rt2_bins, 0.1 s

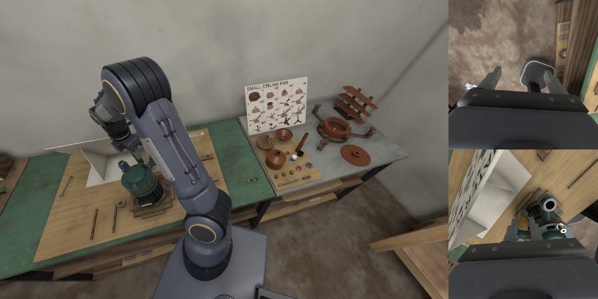R 454 -393 226, 0 0 -100, -97 25 0, 24. L 436 399 324, 0 -1 -100, 26 -96 1, 92. Base. Head -76 52. Camera -9 -74 792, 14 -60 -78, -97 -24 0

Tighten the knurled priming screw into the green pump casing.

0 128 128 128 128 128 88 255 128 128 128 128 128 128 41 128 128 128 128 128
